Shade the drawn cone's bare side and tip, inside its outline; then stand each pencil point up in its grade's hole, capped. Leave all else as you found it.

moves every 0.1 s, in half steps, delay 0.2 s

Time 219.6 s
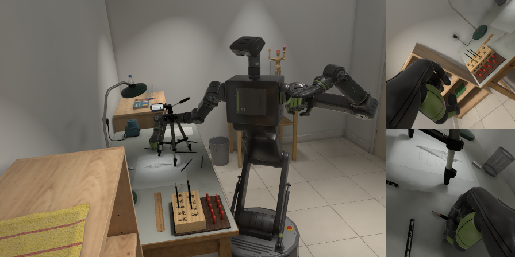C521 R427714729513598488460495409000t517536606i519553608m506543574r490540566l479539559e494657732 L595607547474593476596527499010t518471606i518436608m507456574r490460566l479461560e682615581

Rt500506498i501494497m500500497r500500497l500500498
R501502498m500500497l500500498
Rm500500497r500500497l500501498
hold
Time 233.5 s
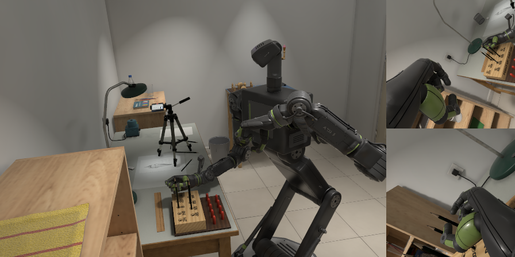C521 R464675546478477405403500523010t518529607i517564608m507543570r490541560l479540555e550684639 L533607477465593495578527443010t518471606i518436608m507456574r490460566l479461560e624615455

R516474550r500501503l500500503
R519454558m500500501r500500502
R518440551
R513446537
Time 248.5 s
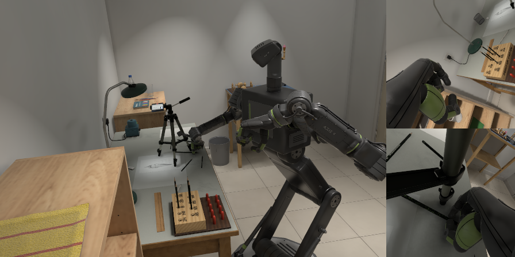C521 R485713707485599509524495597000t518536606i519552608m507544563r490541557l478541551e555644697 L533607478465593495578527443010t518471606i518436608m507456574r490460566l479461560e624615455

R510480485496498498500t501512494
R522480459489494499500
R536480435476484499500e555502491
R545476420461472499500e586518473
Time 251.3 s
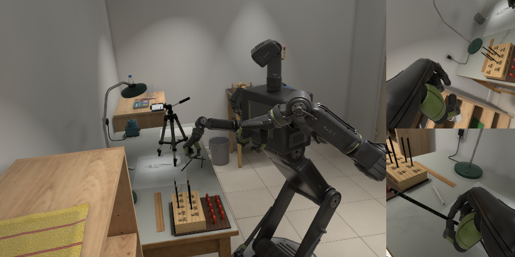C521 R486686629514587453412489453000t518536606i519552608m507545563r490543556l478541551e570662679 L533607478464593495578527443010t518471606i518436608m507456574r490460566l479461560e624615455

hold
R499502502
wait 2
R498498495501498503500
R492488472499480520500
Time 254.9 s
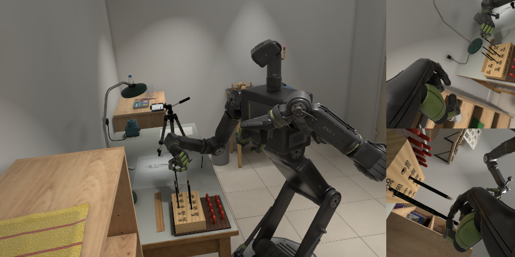C521 R466663557462523411592500461000t518536606i520552608m507545563r490543556l478541551e517676647 L533607477465593495578527443010t518471606i518436608m507456574r490460566l479461560e624615455

hold
hold
R498500499
R496500498
R495498497
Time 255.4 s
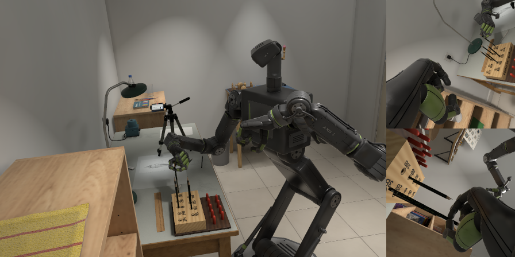C521 R466663557462523411592500460000t518536606i520552608m507545563r490543556l478541551e517675647 L533607477465593495578527443010t518471606i518436608m507456574r490460566l479461560e624615455

R493496497
R494496495
R495498496
R496502498
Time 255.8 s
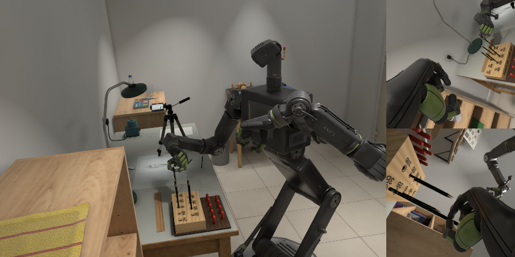C521 R464663556462523411592500461000t518536606i520552608m507545563r490543556l478541551e515675646 L533607477465593495578527443010t518471606i518436608m507456574r490460566l479461560e624615455

R497506501
R501508503
R501508503
R501508503
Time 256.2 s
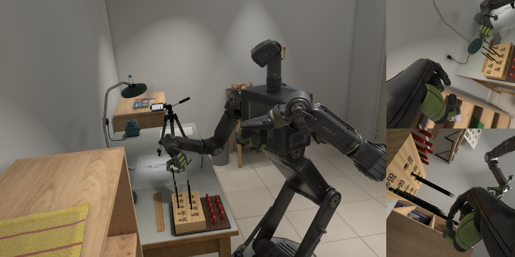C521 R463664555462523411592500461000t518536606i520552608m507545563r490543556l478541551e515675645 L533607477465593495578527443010t518471606i518436608m507456574r490460566l479461560e624615455

R502508501
R502510501
R501510503
R501508503
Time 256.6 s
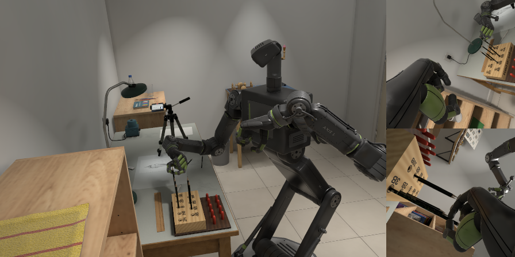C521 R464666555462523411592500461000t518536606i520552608m507545563r490543556l478541551e516676645 L533607477465593495578527443010t518471606i518436608m507456574r490460566l479461560e624615455

R501508503
R501508503
R501508503
R501508503
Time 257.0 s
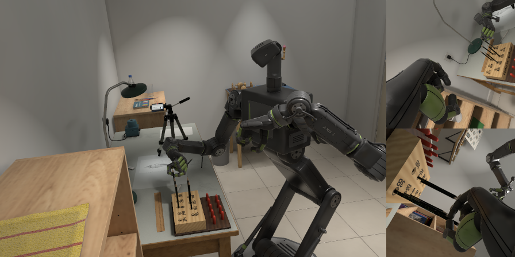C521 R464668555462523411592500461000t518536606i520552608m507545563r490543556l478541551e517676645 L533607477465593495578527443010t518471606i518436608m507456574r490460566l479461560e624615455

R499508502
R499508502
R502508501
R501498503
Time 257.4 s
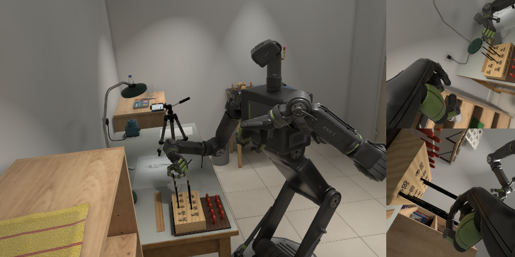C521 R463671555462523411592500461000t518536606i520552608m507545563r490543556l478541551e518676645 L533607477465593495578527443010t518471606i518436608m507456574r490460566l479461560e624615455

R499492502
hold
hold
hold
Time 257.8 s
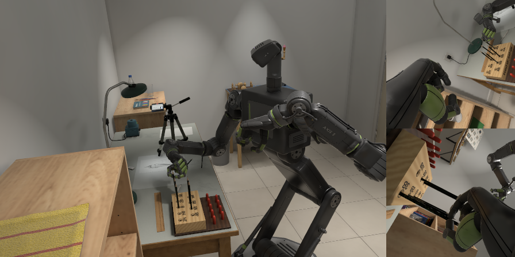C521 R463671555462523411592500461000t518536606i520552608m507545563r490543556l478541551e518676645 L533607477465593495578527443010t518471606i518436608m507456574r490460566l479461560e624615455

hold
Rt501508496i501491494
Rt500503499i500497498
Rt500499500i500501500
Rt500497500i500503500
R501498503t500494500i500505500
Rt499490502i498513500m500499505r500498503l500499502
Rt499496500i498510500m500498507r500499503l500498505
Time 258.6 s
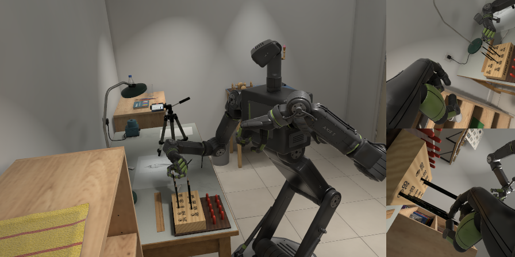C521 R463671555462523411592500461000t518535606i520553608m507545563r490543556l478541551e518676645 L533607477465593495578527443010t518471606i518436608m507456574r490460566l479461560e624615455

Rm500499509r500498506l500499504
R504498506
R515498534500506496500m500501504l501500502
R525496563502514492500r500500502
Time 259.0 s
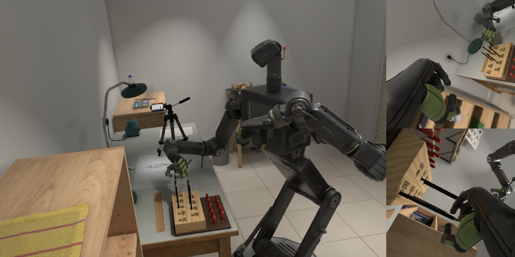C521 R463670555462523411592500460010t517529607i518564608m507543570r490542560l478539555e518676645 L533607477465593495578527443010t518471606i518436608m507456574r490460566l479461560e624615455

R525494592502528481500r500500502
R519494607501540470500r500500502l500500502
R514494604499548464500r500500502
R511494596497552461500m500500501l500500502
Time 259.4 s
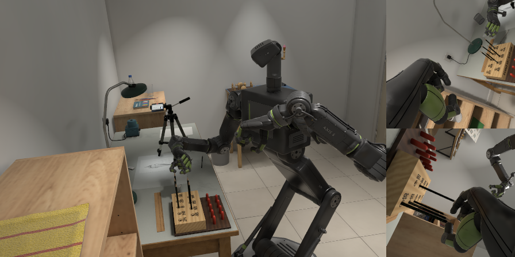C521 R467670571451529418584491446010t517529606i518565608m507544573r490541564l479539557e533677659 L533607477465593495578527443010t518471606i518436608m507456574r490460566l479461560e624615455

R509496591493552459500
R509498587491552458500
R513500584489550459500e593490505
R516502583487550458500
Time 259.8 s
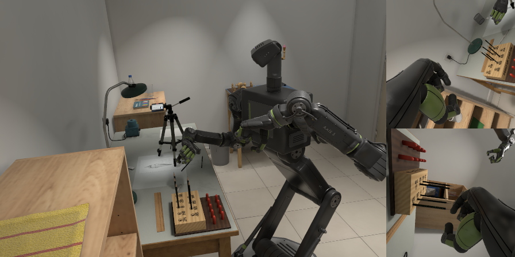C521 R469670594434545439551467420010t517529606i518565608m507544574r490541566l478539559e554675667 L533607478465593495578527443010t518471606i518436608m507456574r490460566l479461560e624615455

R518504582484550459500
R521504581482550460500
R521506581480550459500e582470500
R521506581480550459500e577464502
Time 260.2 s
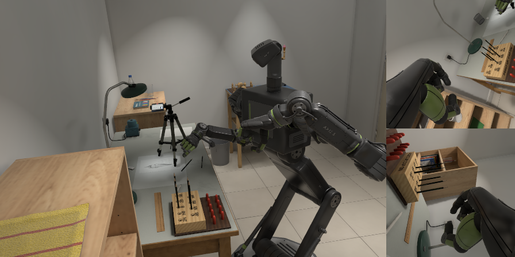C521 R473671613432561459505449414010t517529606i518565608m507544574r490541566l478539559e574671666 L533607478464593495578527443010t518471606i518436608m507456574r490460566l479461560e624615455

R522508584479548461500e570466494
R524508585476548462500
R525510583474550461500
R522510584474550463500
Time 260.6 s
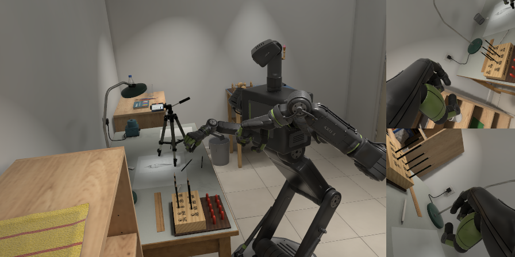C521 R478673630438573471464441427010t517529606i518565608m507544574r490541566l478539559e586665666 L533607478464593495578527443010t518471606i518436608m507456574r490460566l479461560e624615455

R521510586475550464500
R520512587475550464500
R519514589473552465500
R517514584475548468500
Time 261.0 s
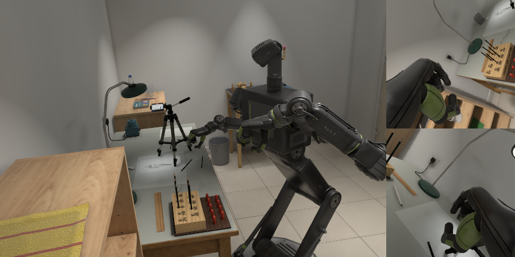C521 R486676651452585477423447465010t517529606i518565608m507544574r490541566l478539559e599656664 L533607478464593495578527443010t518471606i518436608m507456574r490460566l479461560e624615455

R509508551485530481500
R501502516495512493500
hold
hold
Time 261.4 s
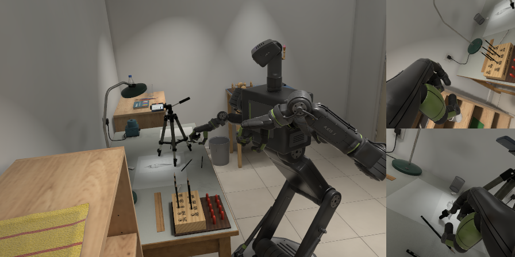C521 R490678665461589476409459496010t517529606i518565608m507544574r490541566l478539559e601653664 L533607478464593495578527443010t518471606i518436608m507456574r490460566l479461560e624615455

hold
hold
R496502498
R495502496
hold
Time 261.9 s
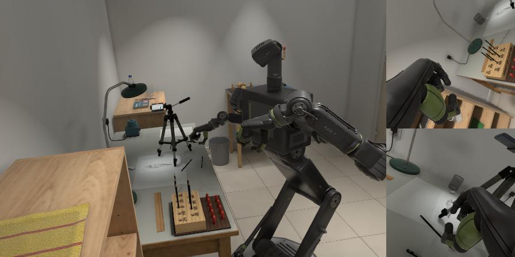C521 R490678665461589476409460497010t517529606i518565608m507544574r490541566l478539559e601654664 L533607478464593495578527443010t518471606i518436608m507456574r490460566l479461560e624615455

hold
hold
R504508542489522486500
R509516582478544472500e495498511
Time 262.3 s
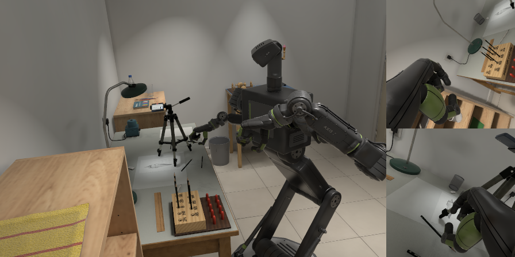C521 R489679664461589476409459496010t517529606i518565608m507544574r490541566l478539559e601654664 L533607478464593495578527443010t518471606i518436608m507456574r490460566l479461560e624615455

R509518597475552468500
R506518598476556471500
R504520597478558472500
R499520599480558473500
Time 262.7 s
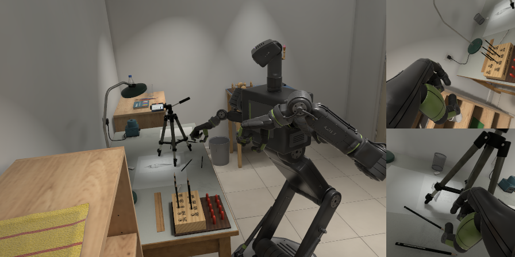C521 R492683684471592472408482536010t517529606i518565608m507544574r490541566l478539559e599653668 L533607478464593495578527443010t518471606i518436608m507456574r490460566l479461560e624615455

R496522600484560474500
R492522600485562475500
R485524600488562479500
R481522600492564480500
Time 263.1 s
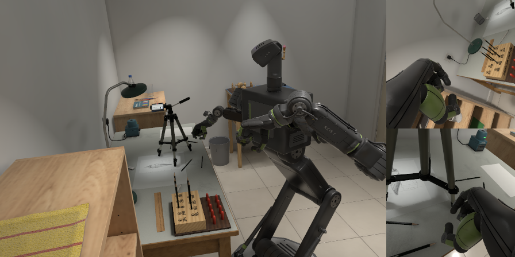C521 R493688705475592471432505574010t517529606i518565608m507544574r490541566l478539559e590655675 L533607478464593495578527443010t518471606i518436608m507456574r490460566l479461560e624615455

R477522598495566482500
R473522593500566482500
R469522587504564482500
R465522583508566484500
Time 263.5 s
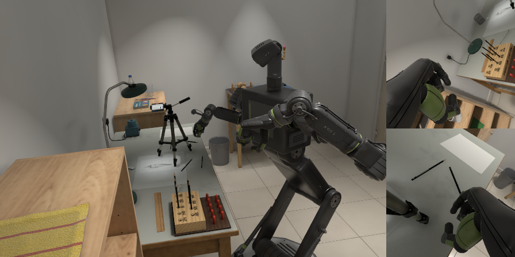C521 R489693727475594478476516596010t517529606i518565608m507544574r490541566l478539559e574658682 L533607478464593495578527443010t518471606i518436608m507456574r490460566l479461560e624615455

R461522577514564485500
R457522570519562485500
R461522559520556485500
R467524546519546487500
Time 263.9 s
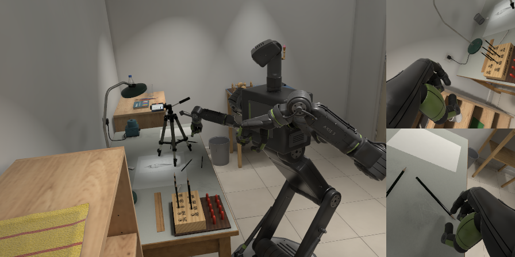C521 R482699745479598496524509597010t517529606i518565608m507544574r490541566l478539559e552658687 L533607478464593495578527443010t518471606i518436608m507456574r490460566l479461560e624615455

R475528533515532492500
R484530519512520494500
R494518508505510498500
R497504501
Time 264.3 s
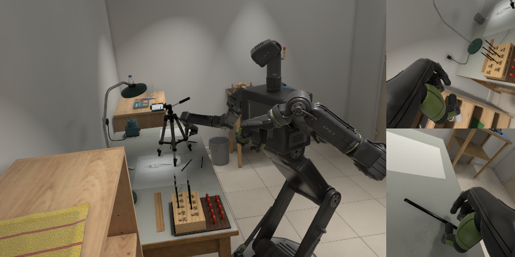C521 R476706753488599511549496587010t517529606i518565608m507544574r490541566l478539559e536656687 L533607478465593495578527443010t518471606i518436608m507456574r490460566l479461560e624615455

hold
hold
hold
R501498498
R504496497
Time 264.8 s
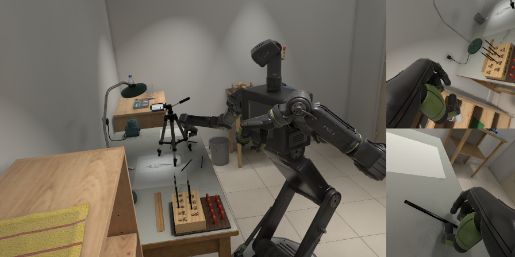C521 R476707754488598512550496587010t517529606i518565608m507544574r490541566l478539559e535656687 L533607478465593495578527443010t518471606i518436608m507456574r490460566l479461560e624615455

hold
hold
hold
R500500500
R501504503501500498500
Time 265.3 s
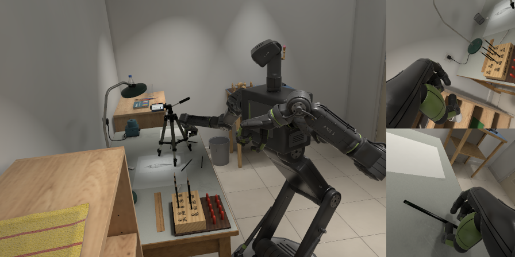C521 R476707754488598512550496587010t517529606i518565608m507544574r490541566l478539559e535656687 L533607478465593495578527443010t518471606i518436608m507456574r490460566l479461560e624615455

R500506504
R498508504
R498508504
R498506504
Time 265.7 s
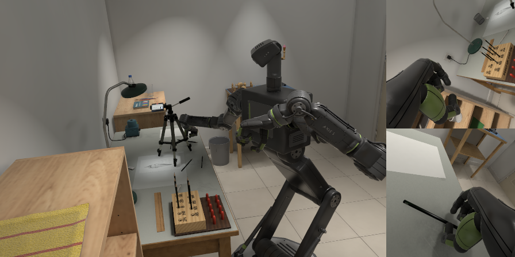C521 R476708754489599512550495587010t517529606i518565608m507544574r490541566l478539559e534656687 L533607478465593495578527443010t518471606i518436608m507456574r490460566l479461560e624615455

R499506502
R500508500
R500508500
R501508498
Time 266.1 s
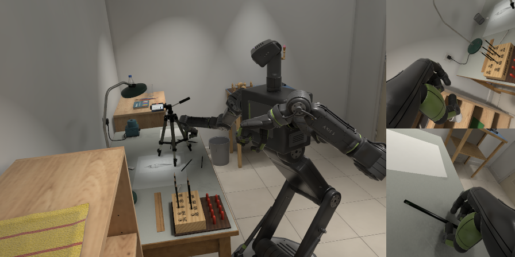C521 R476710755488599512550495587010t517529606i518565608m507544574r490541566l478539559e533656687 L533607478465593495578527443010t518471606i518436608m507456574r490460566l479461560e624615455

R501508498
R501508498
R500508500
R500508500
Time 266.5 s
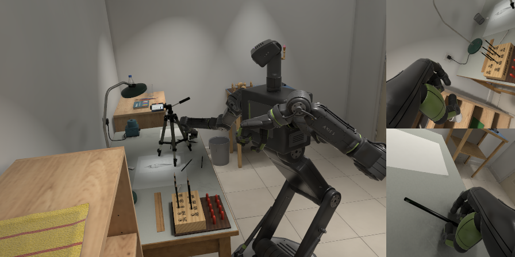C521 R476713755488599512549495587010t517529606i518565608m507544574r490541566l478539559e533656686 L533607478465593495578527443010t518471606i518436608m507456574r490460566l479461560e624615455

R498508499
R499508497
R501496498
hold
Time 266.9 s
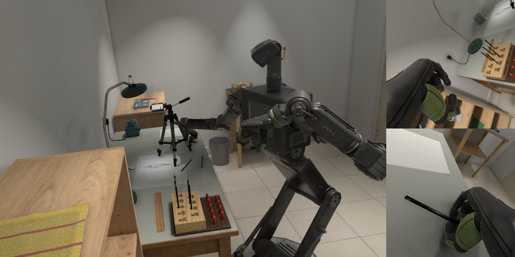C521 R476714755488599512549495587009t517530605i518565608m507544574r490541566l478539559e532656686 L533607478465593495578527443010t518471606i518436608m507456574r490460566l479461560e624615455

hold
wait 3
Rt500505500i500495500
hold
Ri500495500
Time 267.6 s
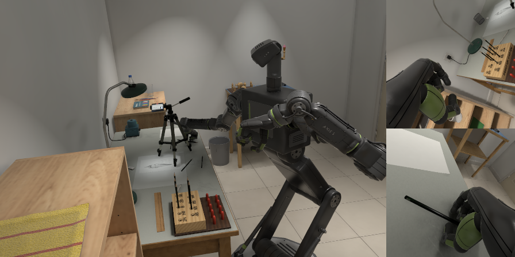C521 R476714755488599512549495587009t517530606i518565608m507544574r490541566l478539559e532656686 L533607478465593495578527443010t518471606i518436608m507456574r490460566l479461560e624615455

Ri500494500
Ri501495500
Rt500501500i501494499
Rt500502500i501494499
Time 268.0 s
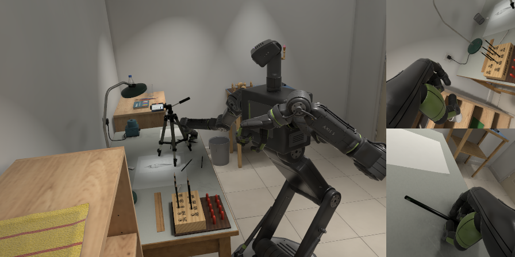C521 R476714755488599512549495587001t517535606i518557608m507544574r490541566l478539559e532656686 L533607478465593495578527443010t518471606i518436608m507456574r490460566l479461560e624615455

Rt500503500
Rt500499500i500500499
R501500498t501502498i501498498m500500499l501500499
R501502498t501504497i501496497m500500497r500500497l501500497
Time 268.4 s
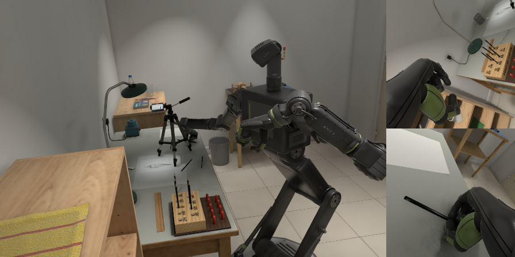C521 R476714755488599512549495587000t517536607i519553608m507544574r490541566l478539559e532656686 L533607478465593495578527443010t518471606i518436608m507456574r490460566l479461560e624615455

Rt501506497i501495497
R500502500m500500497r500500497
Ri501494497m500500497r500500497l500500498
Rm500500497l500500498
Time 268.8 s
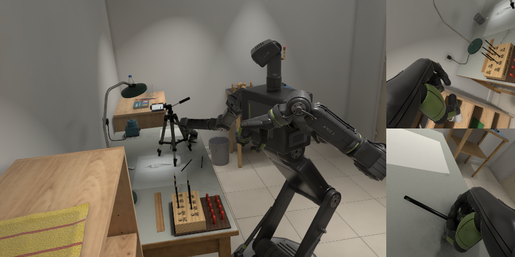C521 R476714755488599512549495587000t518536606i520553607m507544572r490541563l479539557e532657686 L533607478465593495578527443010t518471606i518436608m507456574r490460566l479461560e624615455

Rm500500497r500500497l501501498
Rm500500497r500500497l501501498
hold
Rm500500497r500501497l500500498
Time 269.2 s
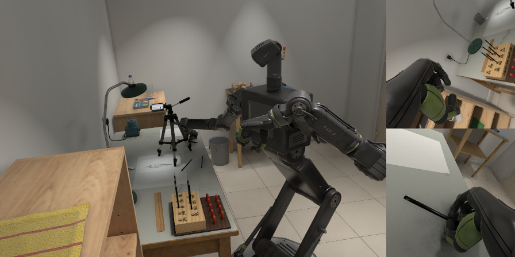C521 R476714755488599512549495587000t518536606i520553607m507544568r490540560l479540554e532657686 L533607478465593495578527443010t518471606i518436608m507456574r490460566l479461560e624615455

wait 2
R501494498t500507497i500493496m500501498r499501499l500501499
R501488498t501510495i501490494r499502499
R500482500t501511494
R498476499500498500500t502512494i503489493
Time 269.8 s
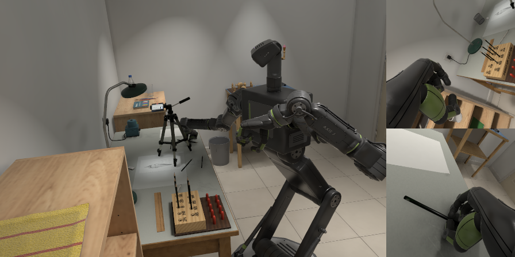C521 R476714755488599512549495587000t517536606i519553608m507544564r490542557l479541552e533657686 L533607478465593495578527443010t518471606i518436608m507456574r490460566l479461560e624615455

R500462496497486496500
R506452492495474493500
R511454490492458489500
R512462488490444484500
